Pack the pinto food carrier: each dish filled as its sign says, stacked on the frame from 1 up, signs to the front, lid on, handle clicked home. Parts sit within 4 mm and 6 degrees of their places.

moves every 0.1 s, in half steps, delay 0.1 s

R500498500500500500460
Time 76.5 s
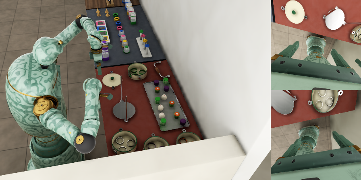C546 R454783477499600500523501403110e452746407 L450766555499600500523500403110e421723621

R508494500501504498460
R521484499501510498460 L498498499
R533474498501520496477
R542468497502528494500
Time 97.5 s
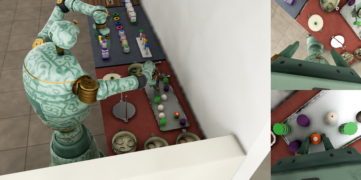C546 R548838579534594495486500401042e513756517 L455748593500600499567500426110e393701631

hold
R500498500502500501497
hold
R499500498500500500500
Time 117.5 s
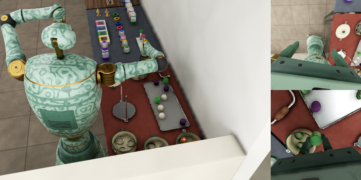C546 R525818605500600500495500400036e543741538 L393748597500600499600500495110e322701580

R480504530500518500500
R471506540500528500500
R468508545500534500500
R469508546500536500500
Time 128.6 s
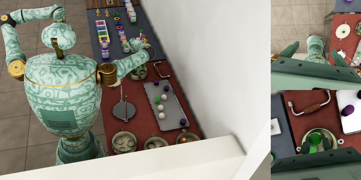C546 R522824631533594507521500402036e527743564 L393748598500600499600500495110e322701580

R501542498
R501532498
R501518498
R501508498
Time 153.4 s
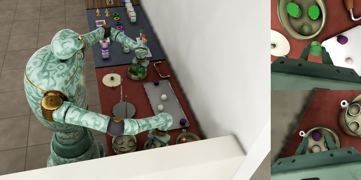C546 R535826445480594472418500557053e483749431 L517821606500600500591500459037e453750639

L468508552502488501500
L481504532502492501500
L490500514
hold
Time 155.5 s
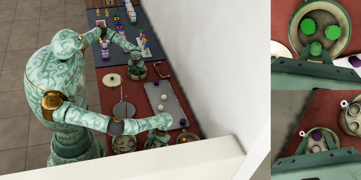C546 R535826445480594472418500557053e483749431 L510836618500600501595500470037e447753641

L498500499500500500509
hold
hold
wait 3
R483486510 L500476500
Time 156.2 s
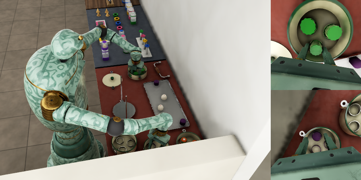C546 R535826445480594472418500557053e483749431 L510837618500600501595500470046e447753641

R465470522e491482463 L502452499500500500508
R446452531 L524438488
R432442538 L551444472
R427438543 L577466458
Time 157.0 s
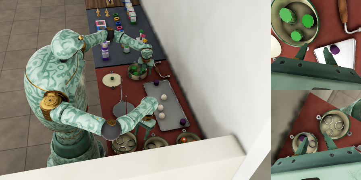C546 R513806459482594472418501557053e480737418 L530825607499600500595501469054e463754631

R437448537 L580514457
R452462527 L558510470501500498500
R469474517 L536508482
R485486509 L516504494
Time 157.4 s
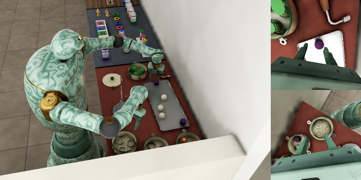C546 R501796466481594472418500557053e479732417 L546828598499600500595501469054e478757616

hold
hold
hold
L500498500
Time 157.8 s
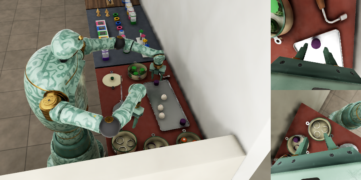C546 R499794467481594472418500557053e479731417 L548829597500600500595500469054e479758614

hold
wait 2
L499520498
L499540498
L501542498
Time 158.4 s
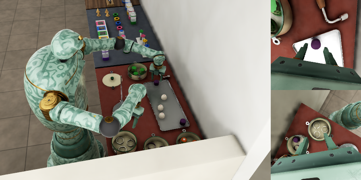C546 R499794467480594472418500557053e479731417 L548831597500600500595500469054e479758613

L501532498
L498516499
hold
L500498500500500500500
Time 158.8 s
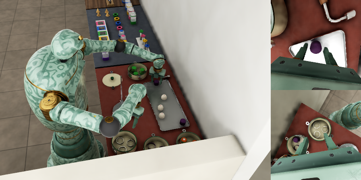C546 R499794467480594472418500557053e479731417 L549837597500600500595500469054e480762610

hold
L500498500500500500477
hold
hold
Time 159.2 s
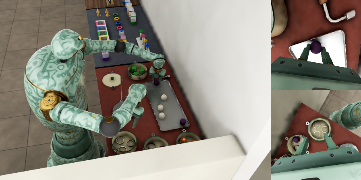C546 R499794467480594472418500557053e479731417 L549837597500600500595500469036e480762610

hold
L498500499
hold
hold
L500474500
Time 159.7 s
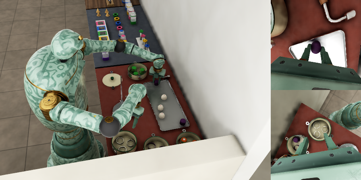C546 R499794467480594472418500557053e479731417 L549837597500600500595500469032e480762610

L500446500
L498424499500500500497
L498416499500500500509
L498430499
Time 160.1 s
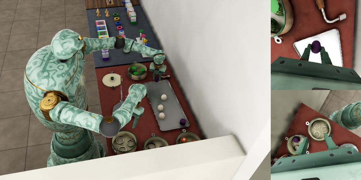C546 R499794467480594472418500557053e479731417 L549825597501600500595500469031e479757614

L498456499
L499478502
L500492500
hold
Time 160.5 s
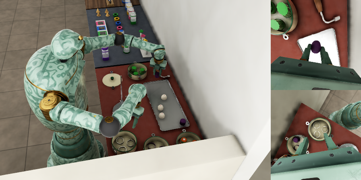C546 R499794467480594472418500557053e479731417 L549817597500600500595500469031e479752616

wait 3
B500500498
B499501491
B498502482
B498502472
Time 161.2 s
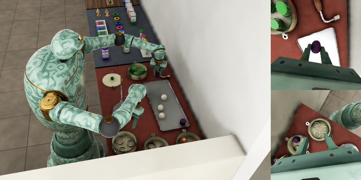C546 R499794466480594473419500558053e478731416 L549817595500600500595500468031e480752615

L498498499 B497503463
B496504455
B495505447
B495506440
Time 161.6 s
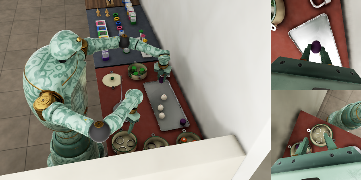C546 R492794457477594475425500566053e466731410 L556817580500600500591500458031e489752607

B495506433
B494506428
B494507424
B494507421
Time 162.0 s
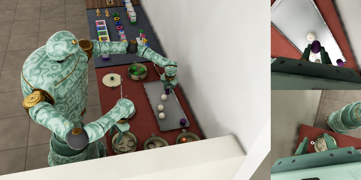C546 R478794442473594480440500580053e443731400 L565817550500600500581500441031e504752590

B493507419
B493508418
B493508417
B494507419
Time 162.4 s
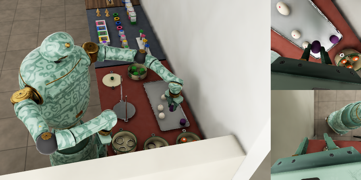C546 R456794428469594487460500592053e413731396 L566817512500600500564500423031e517752565

B494507422
B494507426
B494506430
B495506436
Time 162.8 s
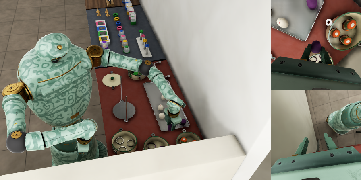C546 R433794419467594495483500599053e383731398 L559817475500600500545500410031e524752538

B495505443
B496504450
B496504458
B497503467
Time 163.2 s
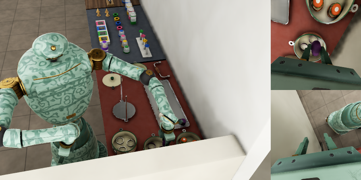C546 R414794417466594500501500600053e361731404 L549817450500600500528500404031e525752518

B498502477
B499501487
hold
hold
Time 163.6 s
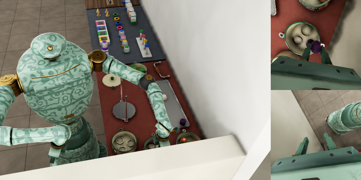C546 R406794416466594503508500600053e353731408 L543817439500600500521500402031e524752509

L493502513500510500500 B500500500
L487504526500522500500
L484506531500530500500
L483506533500534500500
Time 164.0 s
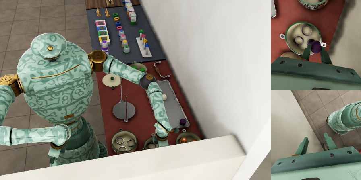C546 R406794416466594503508500600053e352731409 L541818442501600500513500401031e525752512

L484506531502538501500
L484506531501538502500
L484506529501536502500
L486506529500536500500
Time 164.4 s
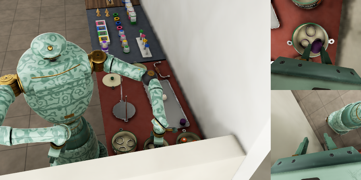C546 R406794416466594503508500600053e352731409 L538819448500600500486500401031e528751520

L486506529500538500500
L484506531502538501500
L482506530502536501500
L484506531500534500500
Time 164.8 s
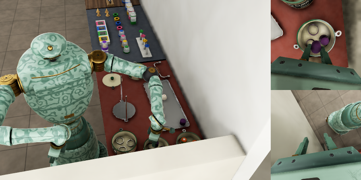C546 R406794417466594503508500600053e352731409 L535821455500600500459500409031e529750526

L487506528499526502500
L489502520499518502500
L493500511
hold
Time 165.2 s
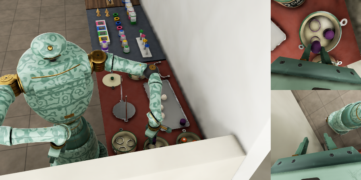C546 R406794417466594503508500600053e352731409 L532822460500600500442499419031e530750531

hold
hold
hold
L499516502
L499536502
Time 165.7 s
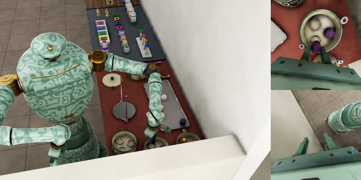C546 R406794417466594503508500600053e352731409 L532822460500600500441499419031e530750532

L499546502
L499544502501502498500
L499538502
L499530502
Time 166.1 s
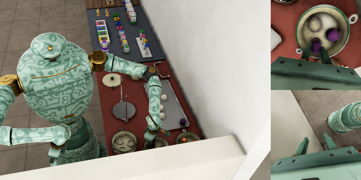C546 R406794417466594503508500600053e352731409 L532832461500600500441500420031e530754530

L500522500
L500516500
L499510502
L499502502500500500515
